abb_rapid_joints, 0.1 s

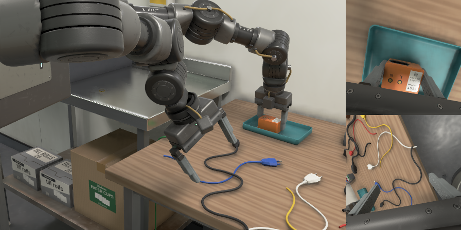R joints 103 -8 -106 95 -55 -16 -139, 515 147 152, 37 36 -85, -38 -78 -50, 110. L joints 88 49 -126 35 -62 19 -20, 543 704 27, 3 17 -98, 97 -23 -1, 70. Torso joints 710. Base. Camera 734 -580 547, -37 85 -37, 91 41 3
T_ROB_R: MoveAbsJ [103.3,-8.1,-106.3,95.0,-54.6,-15.5,-138.9], vmax, fine, tool0;
T_ROB_R: g_MoveTo 109.6;
T_ROB_L: MoveAbsJ [88.2,48.9,-125.8,34.6,-62.4,19.3,-19.6], vmax, fine, tool0;
T_ROB_L: g_MoveTo 69.7;
Set_torso [709.6];
Set_base [0.0,0.0,0.0];

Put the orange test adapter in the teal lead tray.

T_ROB_L: MoveAbsJ [88.0,48.9,-125.7,34.4,-62.3,19.4,-19.6], vmax, fine, tool0;
T_ROB_L: g_MoveTo 59.7;
Set_base [0.1,0.0,0.0];
